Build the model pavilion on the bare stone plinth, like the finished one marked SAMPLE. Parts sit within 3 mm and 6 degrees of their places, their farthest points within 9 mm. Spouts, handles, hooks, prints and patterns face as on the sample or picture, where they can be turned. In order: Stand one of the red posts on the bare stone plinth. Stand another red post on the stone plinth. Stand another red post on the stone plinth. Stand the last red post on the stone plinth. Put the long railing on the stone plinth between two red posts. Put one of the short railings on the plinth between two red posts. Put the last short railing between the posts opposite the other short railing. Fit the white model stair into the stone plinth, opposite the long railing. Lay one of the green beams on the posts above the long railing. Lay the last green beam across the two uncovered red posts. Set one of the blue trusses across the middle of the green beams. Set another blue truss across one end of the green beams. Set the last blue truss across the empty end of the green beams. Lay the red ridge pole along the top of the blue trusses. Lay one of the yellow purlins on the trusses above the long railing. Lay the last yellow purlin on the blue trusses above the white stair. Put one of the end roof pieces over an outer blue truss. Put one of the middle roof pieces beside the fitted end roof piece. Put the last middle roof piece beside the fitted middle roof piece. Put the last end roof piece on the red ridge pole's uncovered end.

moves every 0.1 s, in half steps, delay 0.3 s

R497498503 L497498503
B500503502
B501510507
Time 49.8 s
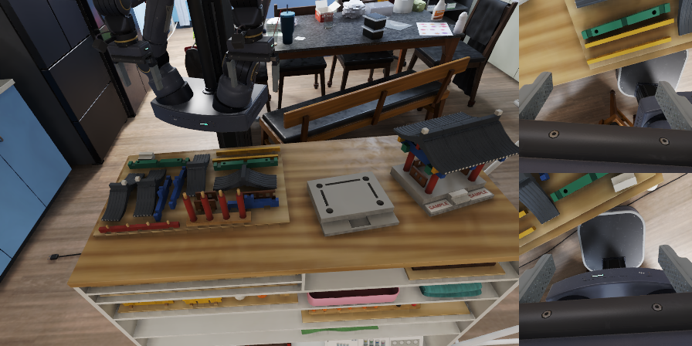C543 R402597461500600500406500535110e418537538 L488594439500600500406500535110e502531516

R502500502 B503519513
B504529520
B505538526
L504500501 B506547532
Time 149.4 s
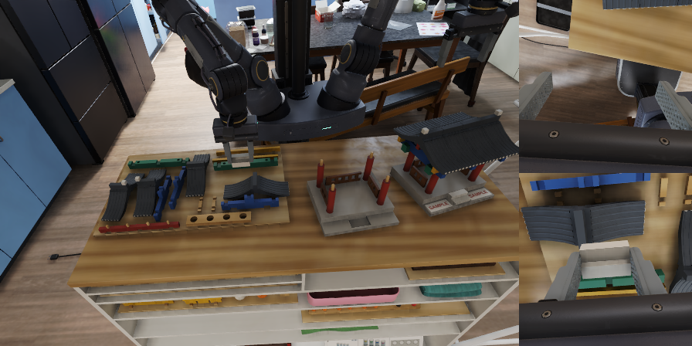C543 R478631406500600500400500497049e439546468 L633594453500600500401500487110e609531527

R595484457498494500500
R597482455e561534433
R595484455500496500500
R595484455500494500500
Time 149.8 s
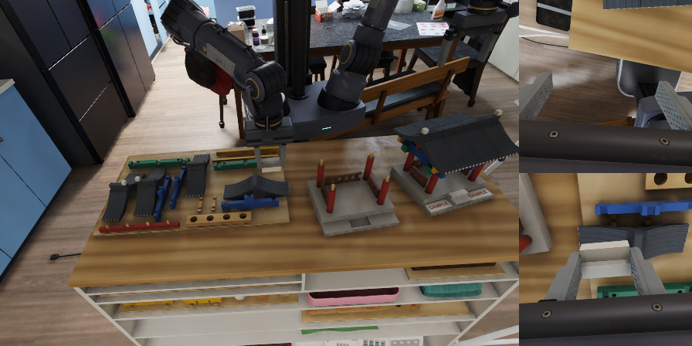C543 R498628395500600500400500493049e448551452 L633594453500600500401500487110e609531527

R597484455
R595484455498496500500
R597484455498496500500
R595488455
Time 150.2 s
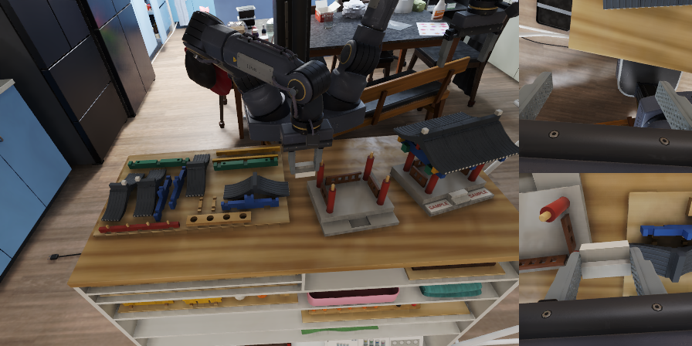C543 R522624384499600501401500489049e468560436 L633594453500600500401500487110e609531528

R589508457498498500500
R575534463
R548564475
R525590487e519554479
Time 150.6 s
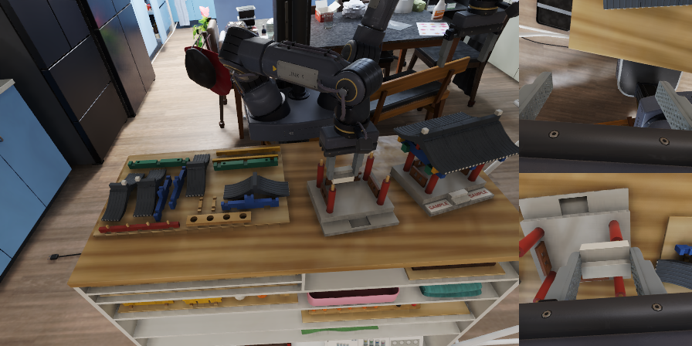C543 R540622375499600501401499487049e485566431 L633594453500600500401500487110e609531528

R508600493
R500596498
R498576502
R497554503
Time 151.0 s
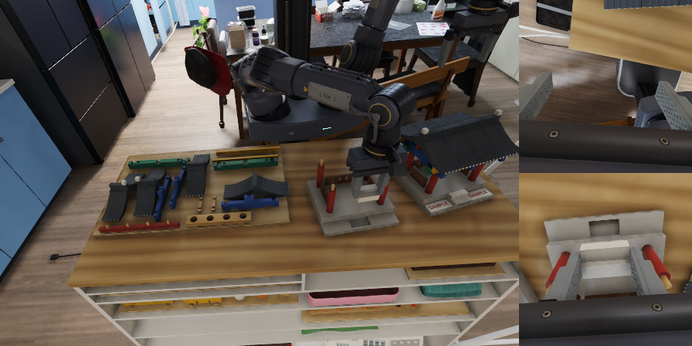C543 R552635369499600500401499486049e499578427 L633594453500600500401500487110e609531528

R497532503
R498520502
R498508502
hold
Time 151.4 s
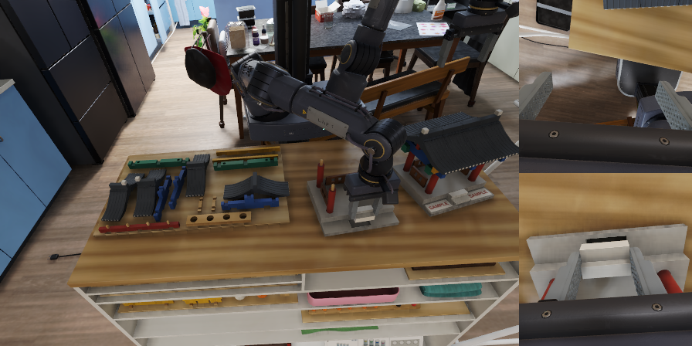C543 R553652369499600500401499487049e497584424 L633594453500600500401500487110e609531528

hold
R498498502
hold
hold
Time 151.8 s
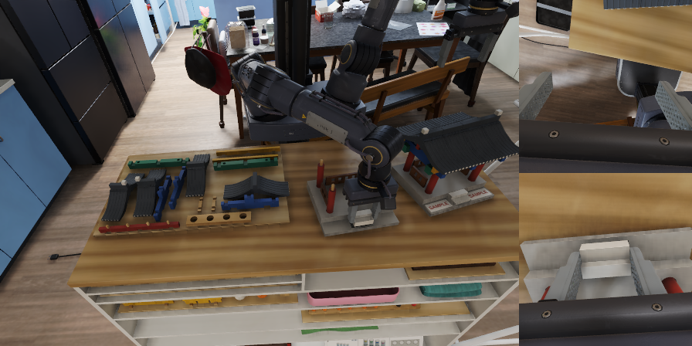C543 R553655369499600500401499487049e497585424 L633594453500600500401500487110e609531528

R495498503
hold
hold
R498498502
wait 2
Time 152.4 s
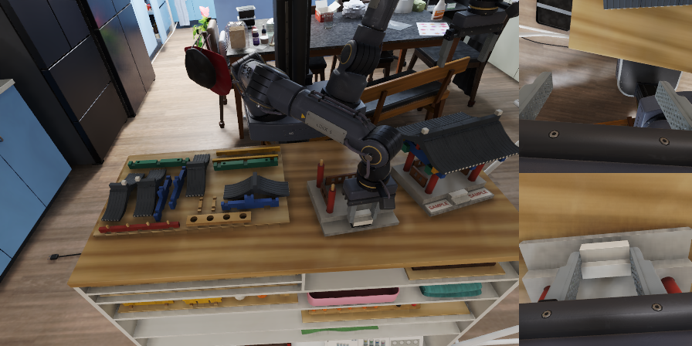C543 R552655369499600500401499487049e497585424 L633594453500600500401500487110e609531528

R497504505502500500500
R496510509
R496512509
R499510506
R499508504
R498508502
R498508502
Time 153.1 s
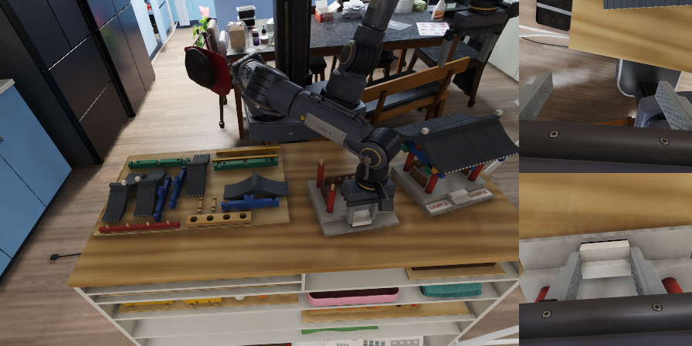C543 R552657370499600501401499487049e496586423 L633594453500600500401500487110e609531528

R498508502
hold
hold
R498502502502500500510
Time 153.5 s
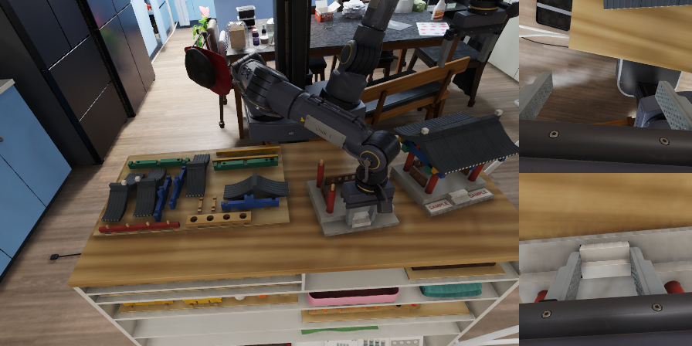C543 R552659370499600501401499487049e496586423 L633594453500600500401500487110e609531528

R498502502502500500509
hold
hold
hold
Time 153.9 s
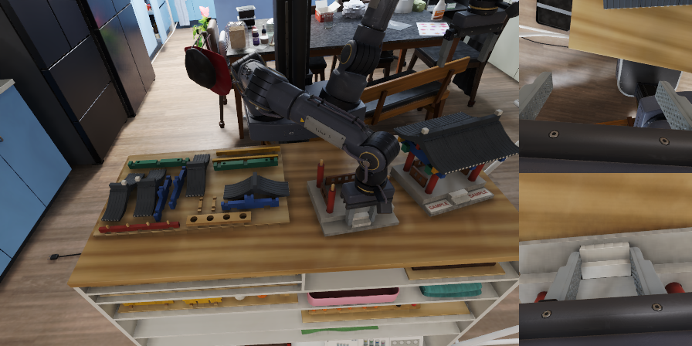C543 R552659370500600501401500486049e496587423 L633594453500600500401500487110e609531528

hold
hold
hold
hold
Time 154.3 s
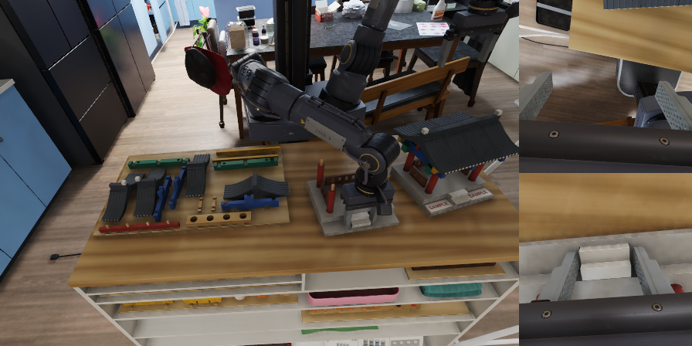C543 R552660370499600502401499487058e496587423 L633594453500600500401500487110e609531528

hold
R498482502
R498464502
R500434502
R497412503
R495396503e503466513
R491390506500500500472e501464516
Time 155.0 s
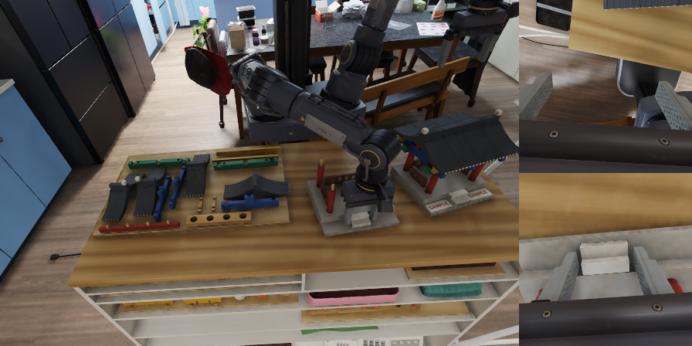C543 R552656370499600502401499487058e496585423 L633594453500600500401500487110e609531528

R470406516e476456515
R446428525
R417458536500494500500
R405490545500486500500
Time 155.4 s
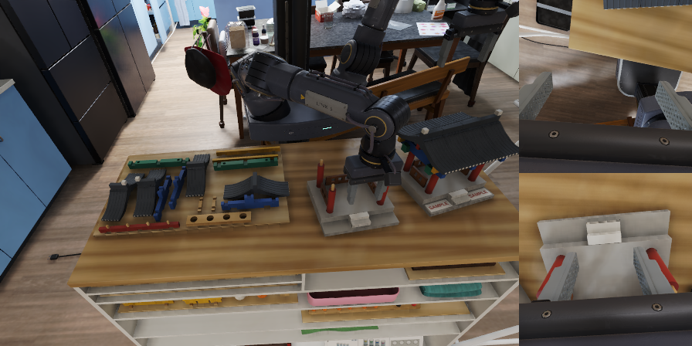C543 R551635371499600501401500486058e497577426 L633594453500600500401500487110e609531528

R398508548500480500500
R397514550502474498500e393472533
R400516548502470498500e400478536
R398516548500466500500e407478544
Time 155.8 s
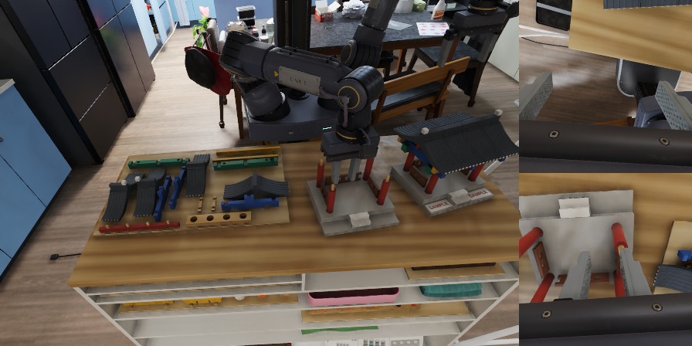C543 R536626378499600501402499482030e479566431 L633594453500600500401500487110e609531528

R400514548500466500500e416478550
R398514548502466500500e421480557
R398514548502466500500e428480562
R398514548500468500500e433482566
